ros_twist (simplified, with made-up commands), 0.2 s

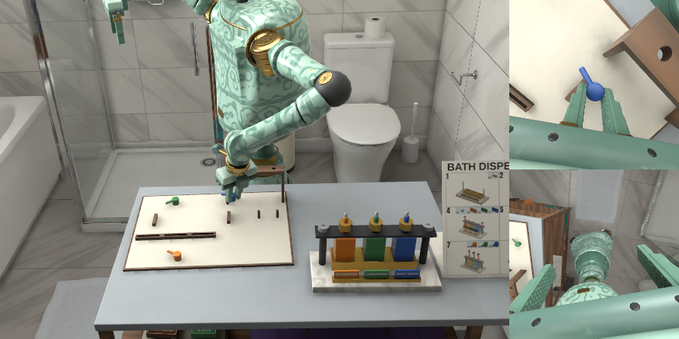R 443 -119 438, 0 0 -100, 0 -100 0, 110. L 251 406 75, 6 -28 -96, -98 -20 0, 21. Base. Camera 669 1741 1032, -29 -80 -53, -93 36 -3

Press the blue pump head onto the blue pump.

right_twist: {linear: {x: 0.000, y: 0.000, z: 0.000}, angular: {x: 0.00, y: 0.00, z: 0.00}}
right_gripper: {position: 0.110}
left_twist: {linear: {x: -0.119, y: 0.146, z: 0.071}, angular: {x: 0.01, y: -0.01, z: 0.71}}
left_gripper: {position: 0.011}
cmd_vel: {linear: {x: 0.000, y: 0.000}, angular: {z: 0.00}}
